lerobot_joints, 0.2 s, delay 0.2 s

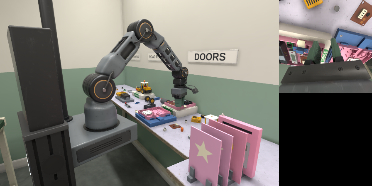R joints 7 36 98 -2 46 72, 538 -67 92, 0 -3 -100, -98 -20 0, 28. Torso joints 491. Base. Camera -227 -613 385, 62 75 -23, 77 -64 -2
{"j1.pos": 7.3, "j2.pos": 36.1, "j3.pos": 97.7, "j4.pos": -2.2, "j5.pos": 45.7, "j6.pos": 72.4, "grip.pos": 30, "t1.pos": 491.3, "forward.pos": 0.0, "left.pos": 0.0, "turn_left.pos": 0.0}

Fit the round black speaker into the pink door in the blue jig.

{"j1.pos": 13.4, "j2.pos": 51.2, "j3.pos": 70.1, "j4.pos": -0.6, "j5.pos": 58.6, "j6.pos": 51.4, "grip.pos": 27, "t1.pos": 491.3, "forward.pos": 0.0, "left.pos": 0.0, "turn_left.pos": 0.0}
